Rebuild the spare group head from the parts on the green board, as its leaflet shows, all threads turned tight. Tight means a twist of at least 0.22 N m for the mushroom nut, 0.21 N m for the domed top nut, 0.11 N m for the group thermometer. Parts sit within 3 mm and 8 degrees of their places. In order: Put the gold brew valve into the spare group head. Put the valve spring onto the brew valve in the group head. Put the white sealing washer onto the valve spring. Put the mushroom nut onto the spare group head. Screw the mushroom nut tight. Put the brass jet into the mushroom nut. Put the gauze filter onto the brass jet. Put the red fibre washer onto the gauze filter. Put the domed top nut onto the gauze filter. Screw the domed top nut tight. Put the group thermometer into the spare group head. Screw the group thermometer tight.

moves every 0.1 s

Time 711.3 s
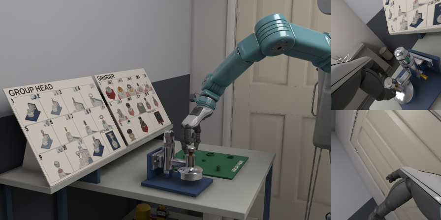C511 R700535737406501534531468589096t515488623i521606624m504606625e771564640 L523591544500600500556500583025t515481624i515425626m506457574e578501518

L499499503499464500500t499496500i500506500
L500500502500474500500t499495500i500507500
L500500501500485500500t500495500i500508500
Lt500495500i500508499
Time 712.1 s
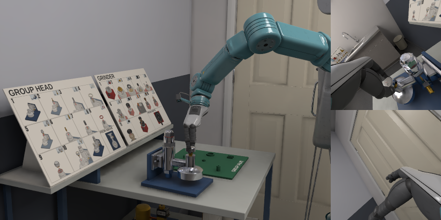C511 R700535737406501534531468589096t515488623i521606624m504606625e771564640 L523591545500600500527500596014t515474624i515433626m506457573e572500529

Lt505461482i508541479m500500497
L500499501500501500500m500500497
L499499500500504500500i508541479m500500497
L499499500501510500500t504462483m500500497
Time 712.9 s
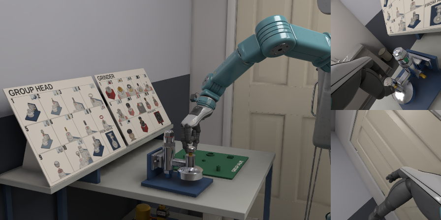C511 R700535738406501534531468589096t515488623i521606624m504606625e771564640 L523591544500600500570500571013t515474624i515434626m507456566e578502517

L500500502500538501500t504461482m500500497e519492479
L499500502500540501500
L499499501500545500500
L500499500500547499500m500499499
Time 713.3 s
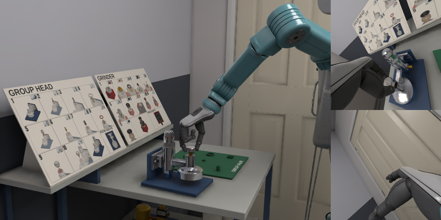C511 R700535737406501534531468589096t515488623i521606624m504606625e771564640 L523591544499600499599501517013t516473624i515434626m507456564e585495511

L500499500501542499500
L500499501501535500500
L500499502501528500500
L501499503500522500500
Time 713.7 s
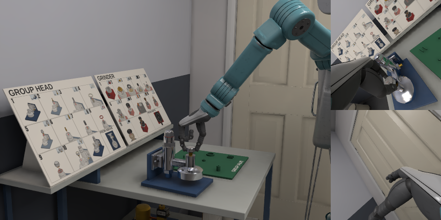C511 R700535737406501534531467589096t515488623i521606624m504606625e771564640 L523591544500600499595500470013t524473624i515434626m507456563e587489512

L501499504501517500500t494462483i508540479
L501499504501513499500
hold
Lt491463483i508541479
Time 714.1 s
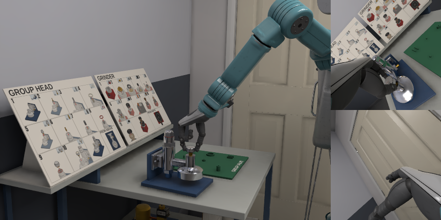C511 R700535737406501534531468589096t515488623i521606624m504606625e771564640 L523591544500600499590500457013t523472624i515434626m507456563e586489513

hold
hold
Lt497477492i505527490
Lt499496499i501505499
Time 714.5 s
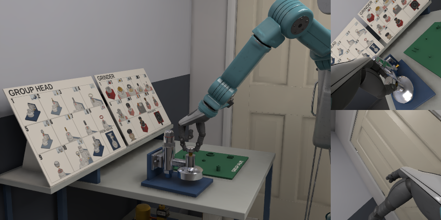C511 R700535737406501534531467589096t515488623i521606624m504606625e771564640 L523591544500600499590500457013t523473624i515434626m507456563e587489513

Lt500501500i500499500
L501500503t500501500
Lt500501500i500499500
Lt500502500i500498500
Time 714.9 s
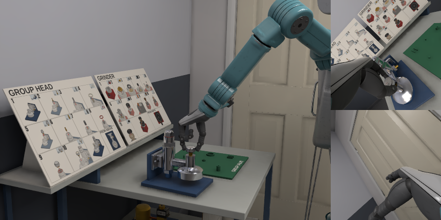C511 R700535738406501534531468589096t515488623i521606624m504606625e771564640 L523591545500600500590500456017t522475624i515431626m507456563e586489513

Lt498506500i500494499m500501503
Lt495507500i500493499m500500506
Lt495505500i501496499m500500506
Lt495502500m500500506
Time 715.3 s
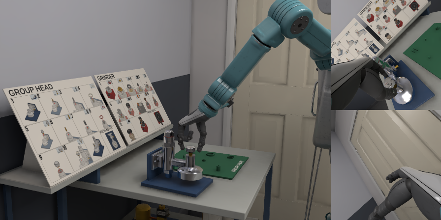C511 R700535737406501534531468589096t515488623i521606624m504606625e771564640 L523591545500600500590500457026t518481624i515425625m507456569e586489513

Lt497500500i500501500m500500505
Lm500500504
hold
hold
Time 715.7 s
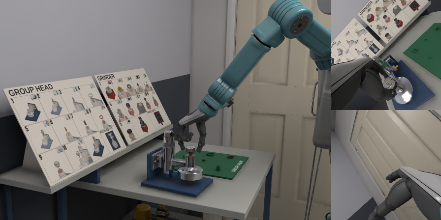C511 R700535737406501534531468589096t515488623i521606624m504606625e771564640 L523591545500600500590500457026t516481624i515426625m507456573e586489513

L500500500500498500500m500500501
L500500500500495500500t499497500i500502500
L500500500500494500500t499495500i500504500
L500500500500495500500i500504500
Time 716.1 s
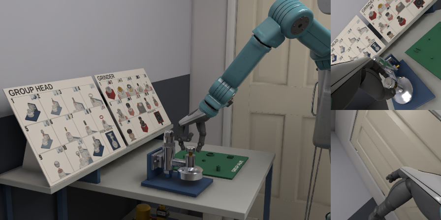C511 R700535737406501534531468589096t515488623i521606624m504606625e771564640 L523591545500600500593500463021t515478624i515428625m507456574e587489513

Lt500496500i500504500
Lt500496500i500504500
Lt500496500i500504500
L500500500500501500500t500501500i500504500
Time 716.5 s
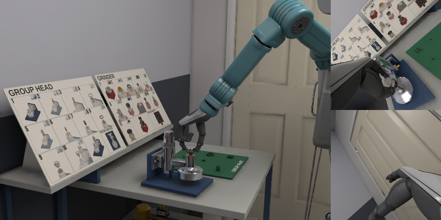C511 R700535737406501534531468589096t515488623i521606624m504606625e771564640 L523591545500600500593500464017t515475624i515431625m507456574e587489513

Lt501493498i501507498
L500500500500501500500t502477493i503521493m500500497
L500500500500502500500t504463485i506533485
Lt504461483i506536483m500500497
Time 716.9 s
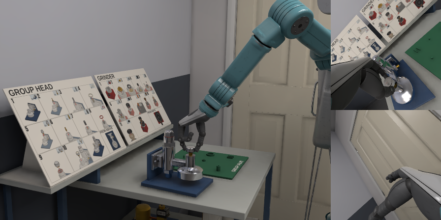C511 R700535737406501534531468589096t515488623i521606624m504606625e771564640 L523591545500600500592500462014t516473624i515433625m507456572e587489513

L500499500500506500500i507537483m500500497
L500499500500511500500m500500497
L500500501500517500500i506537482m500500497
L500500501500520500500m500500497
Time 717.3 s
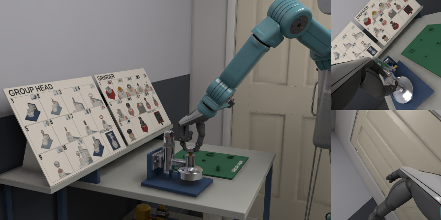C511 R700535737406501534531468589096t515488623i521606624m504606625e771564640 L523591544500600500584500446013t520473624i515433625m507456568e586489513

L501500501500519500500
L501500502501515500500t497463483m500500497
L501500501500508500500
L501500501500503500500m500500497
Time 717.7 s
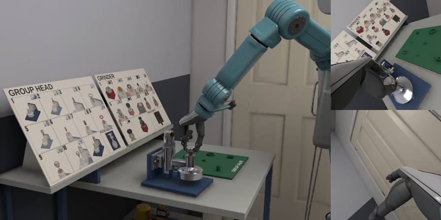C511 R700535737406501534531468589096t515488623i521606624m504606625e771564640 L523591544500600500574500433013t521472624i515433625m507456565e585489514

hold
Lt495463484m500499498
Lt497472490i505529488
Lt498490497i502511497m500500501
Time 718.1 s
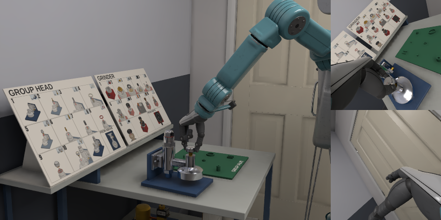C511 R700535737406501534531468589096t515488623i521606624m504606625e771564640 L523591545500600500574500433013t521472624i518433625m507455563e585489514

Lt500501500i498500500
L499500499t501501500i496498500
Lt502501500i499498500
Lt501502500i500498500
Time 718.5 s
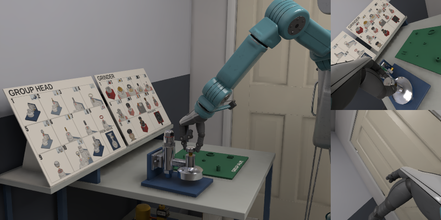C511 R700535737406501534531468589096t515488623i521606624m504606625e771564640 L523591545500600500574500432017t522475624i515431625m507456564e585489514

Lt499507500i500495500m500501501
Lt496508500i500493500m500501505
Lt495505500i500496500m500501507
Li500499500m499500506
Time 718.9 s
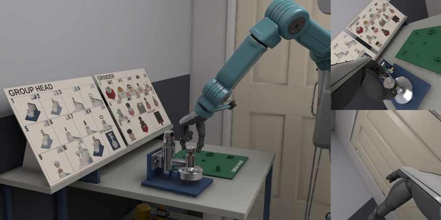C511 R700535737406501534531468589096t515488623i521606624m504606625e771564640 L523591545500600500574500432026t518482624i515425625m507457570e585489514

Lt497499500m499500505
hold
Lm500500502
hold
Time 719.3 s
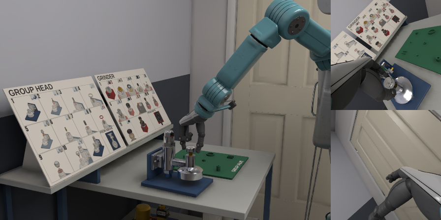C511 R700535737406501534531468589096t515488623i521606624m504606625e771564640 L523591545500600500574500432025t516481624i515425625m506457573e585489514

Lm500499501
L500498500
L500490500
L500482500501499500500t499504500i500497500
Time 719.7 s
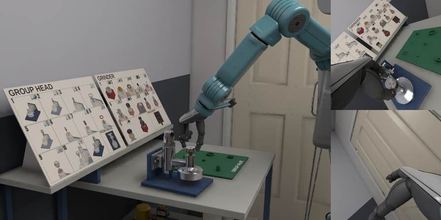C511 R700535737406501534531468589096t515488623i521606624m504606625e771564640 L523588545500600500574500433025t516481624i515425625m506456574e585488515

L499479497503492498500t499509500i500491500
L497481494505484496500t500514500i500486500
L495485490507478495500t500517500i500483500
L495487487509474495500t500518500i500483500
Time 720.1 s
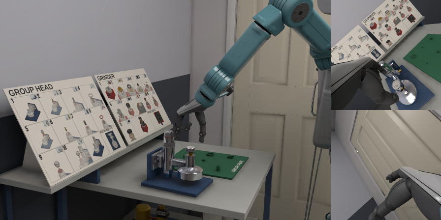C511 R700535738406501534531468589096t515488623i521606624m504606625e771564640 L522581542504600509588501453049t515497624i515408626m506456574e587481517

L495488486511472495500t500518499i500483498
L495490485511472496500t500513499
L495491485511473498500
L495492485511472499500
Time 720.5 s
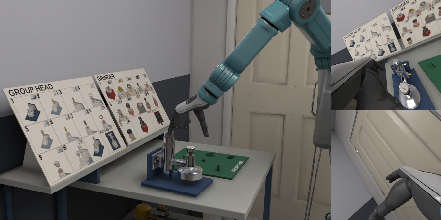C511 R700535738406501534531468589096t515488623i521606624m504606625e771564640 L519576536502596527600501492072t515512623i515395624m506456574e591479514

L496493485511472500500
L496493485511472501500
L496494486511472503500e526521469
L497495487511472504500e526527469
